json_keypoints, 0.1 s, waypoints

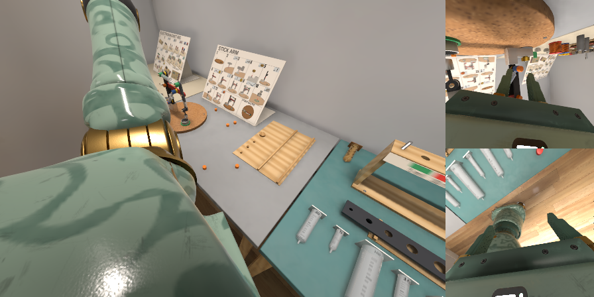R 346 -222 254, 0 0 -100, 0 -100 0, 110. L 154 779 89, 48 81 -34, -75 58 31, 30. Base. Head 66 46. Camera 161 74 457, 28 64 -72, 91 -41 0
{"right": {"points": [346.4, -221.9, 373.9, 345.9, -157.0, 253.8, 346.0, -287.0, 254.0]}, "left": {"points": [96.9, 682.1, 129.8, 135.3, 793.7, 96.4, 173.3, 764.4, 80.7]}, "base": [0.0, 0.0, 0.000], "head": [1.151, 0.800]}

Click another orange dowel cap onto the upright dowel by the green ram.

{"right": {"points": [346.6, -222.4, 373.6, 346.6, -157.4, 253.6, 346.6, -287.4, 253.6]}, "left": {"points": [118.4, 651.3, 132.6, 132.6, 766.7, 93.4, 177.9, 746.7, 83.7]}, "base": [0.0, 0.0, -0.001]}
